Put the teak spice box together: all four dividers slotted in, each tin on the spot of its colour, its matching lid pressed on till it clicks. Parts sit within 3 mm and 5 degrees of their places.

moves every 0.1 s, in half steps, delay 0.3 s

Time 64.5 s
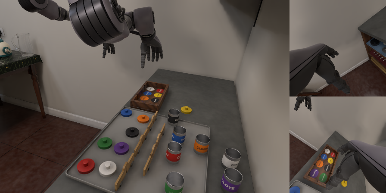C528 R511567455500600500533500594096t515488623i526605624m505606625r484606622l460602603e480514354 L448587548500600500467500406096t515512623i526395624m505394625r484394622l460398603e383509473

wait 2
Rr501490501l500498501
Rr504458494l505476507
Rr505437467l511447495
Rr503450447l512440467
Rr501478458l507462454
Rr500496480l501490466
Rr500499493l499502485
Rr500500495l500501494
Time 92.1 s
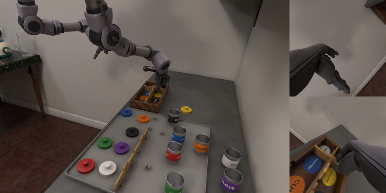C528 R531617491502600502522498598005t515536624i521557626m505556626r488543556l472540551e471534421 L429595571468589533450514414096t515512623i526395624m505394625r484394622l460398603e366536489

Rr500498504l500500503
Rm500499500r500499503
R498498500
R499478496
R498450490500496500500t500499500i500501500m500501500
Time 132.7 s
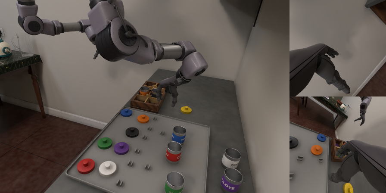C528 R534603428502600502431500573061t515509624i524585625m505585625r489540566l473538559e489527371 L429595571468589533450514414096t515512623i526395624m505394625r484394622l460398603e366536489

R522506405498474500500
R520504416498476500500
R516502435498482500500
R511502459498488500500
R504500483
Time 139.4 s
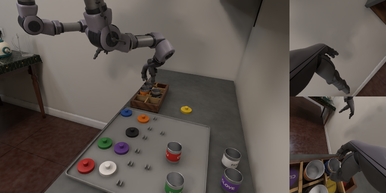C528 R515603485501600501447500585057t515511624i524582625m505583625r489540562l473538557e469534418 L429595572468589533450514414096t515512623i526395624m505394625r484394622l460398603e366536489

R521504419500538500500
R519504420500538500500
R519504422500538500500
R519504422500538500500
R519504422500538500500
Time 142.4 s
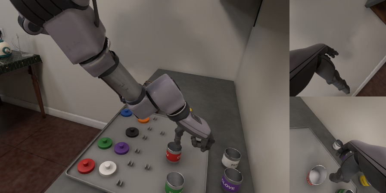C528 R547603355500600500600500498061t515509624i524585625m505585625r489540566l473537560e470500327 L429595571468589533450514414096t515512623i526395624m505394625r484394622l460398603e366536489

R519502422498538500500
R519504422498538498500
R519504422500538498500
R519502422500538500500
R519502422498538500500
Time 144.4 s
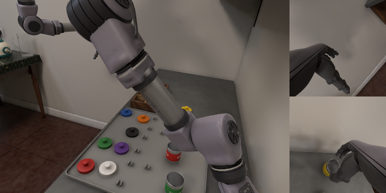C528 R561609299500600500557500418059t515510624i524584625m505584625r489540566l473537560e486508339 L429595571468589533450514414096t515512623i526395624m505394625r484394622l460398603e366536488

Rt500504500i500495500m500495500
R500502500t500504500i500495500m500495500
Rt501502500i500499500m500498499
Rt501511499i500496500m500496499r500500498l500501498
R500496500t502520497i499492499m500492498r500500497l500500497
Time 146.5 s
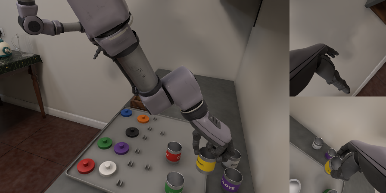C528 R554594344500600499597500475042t515518624i523575626m505575625r488542556l472539551e480488322 L429595571468589533450514414096t515512623i526395624m505394625r484394622l460398603e366536488

R486494583502462502500
R486492581502462502500
R486492583500462500500
R486492585500462500500
R484492586500460500500
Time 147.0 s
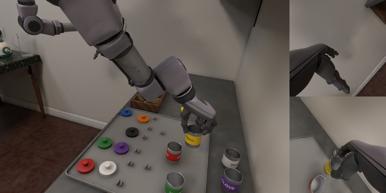C528 R550593365500600499600500508042t515518624i523575626m505575625r488542556l472539551e477493324 L429595571468589533450514414096t515512623i526395624m505394625r484394622l460398603e366536488

R484490586500460500500
R486492581500462500500
R486492585500460500500
R486492583500462500500
R486490583500462500500
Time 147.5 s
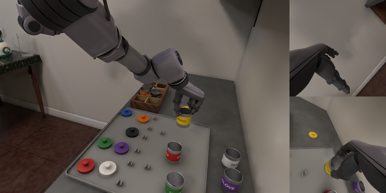C528 R545590390500600500589500546042t515518624i523575626m505575625r488542556l472539551e472503329 L429595571468589533450514414096t515512623i526395624m505394625r484394622l460398603e366536488

R486490583500460500500
R486492583500460500500
R486492583500460500500
R486490583500460502500
R487490581500462502500
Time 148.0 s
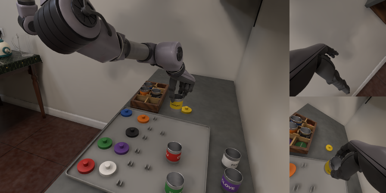C528 R541588413501600500566500575042t515518624i523575626m505575625r488542556l472539551e470516341 L429595571468589533450514414096t515512623i526395624m505394625r484394622l460398603e366536488

R488492583500462500500
R486492585500462500500
R484490586500462500500
R486490583500462500500
R486492581500462500500
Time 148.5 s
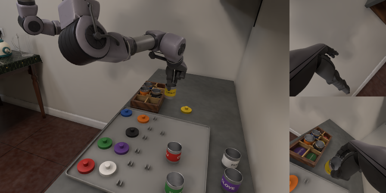C528 R538586436500600500535500594042t515518624i523575626m505575625r488542556l472539551e471528359 L429595571468589533450514414096t515512623i526395624m505394625r484394622l460398603e366536488

R486492583500462500500
R486492583500462500500
R486490585500462500500
R486494583500462500500
R489516576500464500500
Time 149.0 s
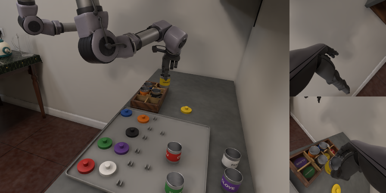C528 R533584460500600500499500600042t515518624i523575626m505575625r488542556l472539551e473536386 L429595571468589533450514414096t515512623i526395624m505394625r484394622l460398603e366536488

R490536564500470500500
R492548539500482500500
R497548515500494500500
R498532502
R500510500
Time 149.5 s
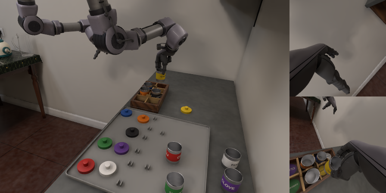C528 R530585479501600500467500595042t515518624i523575626m505575625r488542556l472539551e477534412 L429595571468589533450514414096t515512623i526395624m505394625r484394622l460398603e366536488

hold
hold
R502520498
R501540496
R501548496
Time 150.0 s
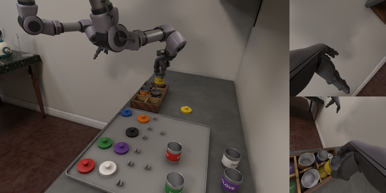C528 R529593483500600500462500593042t515518624i523575626m505575625r488542556l472539551e478534415 L429595571468589533450514414096t515512623i526395624m505394625r484394622l460398603e366536488

R502550500
R500546502
R500536500t501517496i499491498m500492498r500501500l500501500
R500528500t500506499i500497499m500497499r500501500
R500518500t500499500i500501500m500501500r500499500l500499500
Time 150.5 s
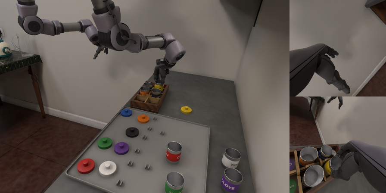C528 R530605482500600500463500593042t515518624i523575626m505575625r488542556l472539551e480533416 L429595571468589533450514414096t515512623i526395624m505394625r484394622l460398603e366536488

Rr500499500l500499500
Ri500501500m500501500
Rt501500500i500501500m500501500
R500502500t500498500i500503500m500503500
Rt500494500i501506500m500507500r500499503l500499502
R500500500t500494500m500506500r500499505l500499505
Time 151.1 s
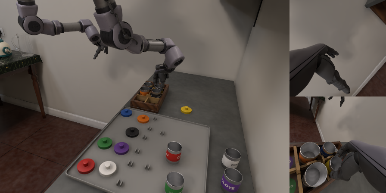C528 R530610482500600500463500593046t514516624i523577626m505576625r488542556l473539551e481532418 L429595571468589533450514414096t515512623i526395624m505394625r484394622l460398603e366536488

Rt500496500r500499505l500500506
R502484498t500499500m500501500r500499506l500499505
R503456493500504500500r500499505l500499504
R509446477500512500500t501499500i500502500m500502500r500500504
R520454454500522500500
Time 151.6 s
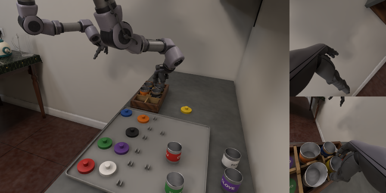C528 R530610482500600500463500593057t515511624i524583626m505583625r488541559l473538554e481532418 L429595571468589533450514414096t515512623i526395624m505394625r484394622l460398603e366536489

R530470434500530500500i500501500
R532490425500534502500t500499500
R534502425500536502500
R536506424500536500500
R536506422500536500500
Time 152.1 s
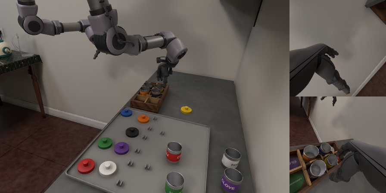C528 R534599473501600500477500597060t515509624i524585626m505585625r489540566l473537559e478535405 L429595571468589533450514414096t515512623i526395624m505394625r484394622l460398603e366536489

R534506423500538500500
R534506425500538498500
R534504425500536498500
R534504423500536500500
R536504422500536500500
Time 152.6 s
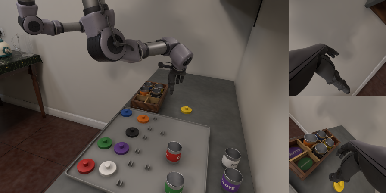C528 R543600452500600500512500599061t515509624i524585626m505585625r489540566l473537559e478534383 L429595571468589533450514414096t515512623i526395624m505394625r484394622l460398603e366536489

R534506425500536500500
R534506425500536500500
R534506425500536498500
R534504425500538498500
R532504425500536500500
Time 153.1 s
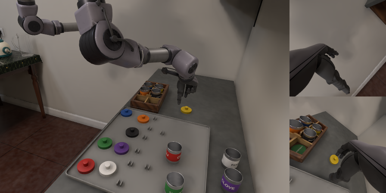C528 R552601433500600500542500591061t515509624i524585626m505585625r489540566l473537559e479529366 L429595571468589533450514414096t515512623i526395624m505394625r484394622l460398603e366536489

R536506422500536500500
R536506424500538498500
R532506425498538498500
R532504425498536500500
R534504425500536500500
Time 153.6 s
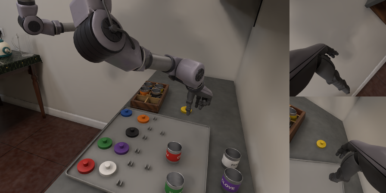C528 R563602410500600501573500568061t515509624i524585626m505585625r489540566l473537559e481523355 L429595571468589533450514414096t515512623i526395624m505394625r484394622l460398603e366536489

R536504424500536498500
R534506425500536498500
R534506425500538500500
R534504425500538500500
R535504427498536500500
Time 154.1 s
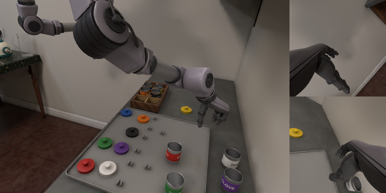C528 R572604389500600500592500539061t515509624i524585626m505585625r489540566l473537559e483519350 L429595571468589533450514414096t515512623i526395624m505394625r484394622l460398603e366536489

R533504427498536500500
R530504434500532498500
R523504450500524498500
R515502468498516500500
R506500488
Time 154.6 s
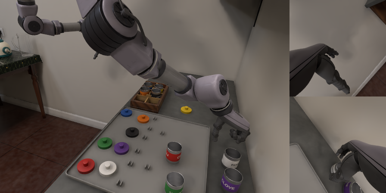C528 R581605368499600500600501504061t515509624i524585626m505585625r489540566l473537559e488517349 L429595571468589533450514414096t515512623i526395624m505394625r484394622l460398603e366536489

hold
hold
hold
R500514500
R498526502t500502500i500499500m500498500
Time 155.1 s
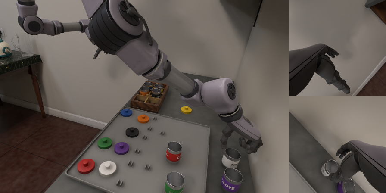C528 R585605361500600500600500491061t515509624i524585626m505585625r489540566l473537559e491516351 L429595571468589533450514414096t515512623i526395624m505394625r484394622l460398603e366536489

R499528504502502500500t500505500i500496500m500495500
R500526502i500496500m500495500
R500522500t500505500i500495500m500495500
R500516500t500504500i500495500m500495500
R500508500t500504500i500495500m500495500
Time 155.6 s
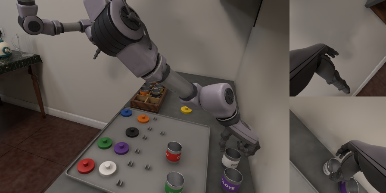C528 R585609361500600500600500491059t515510624i524584626m505584625r489540566l473537559e491519355 L429595571468589533450514414096t515512623i526395624m505394625r484394622l460398603e366536488

Rt500504500i500495500m500495500
Rt500499500i499495500m500499500
R500500500t499500500i500499500m500499500
R500496500t500509499i500497499m500496499r500500499l500501499
R498470502500498500500t501519497i500493499m500492498r500500497l500500498
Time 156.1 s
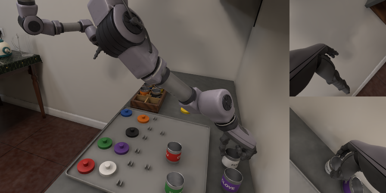C528 R585613361500600501600500491046t515516625i523577626m505576626r489540566l473537559e492521359 L429595571468589533450514414096t515512623i526395624m505394625r484394622l460398603e366536488

R496442509500494500500t502523495i499490498m500489496l500500497
R484432530500484500500r500500497
R474438557500474500500t502522495i499488497m500487496r500500497l500500498
R465462573500468500500i499488498l500500498
R461480583500462500500r500500497l500500498
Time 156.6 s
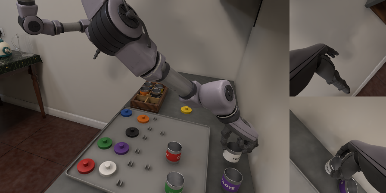C528 R584605363500600500600500494042t515518624i523575625m505575625r489540563l473537557e490518352 L429595571468589533450514414096t515512623i526395624m505394625r484394622l460398603e366536489

R461490583500462502500
R461492583502462502500m500488497r500501497l500501498
R463492582502462500500
R463492580500464500500
R463490582500462502500r500501499l500501498
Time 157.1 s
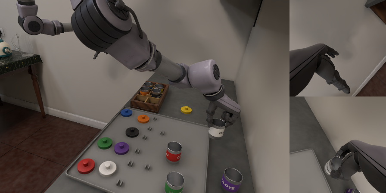C528 R574597384500600500596500526042t515518624i523574625m505575625r489540559l473537554e485513343 L429595571468589533450514414096t515512623i526395624m505394625r484394622l460398603e366536489

R461490583500462502500
R463490580500464500500
R463490582502462500500
R464490584502462502500r500501499l500501500
R465490580500464502500
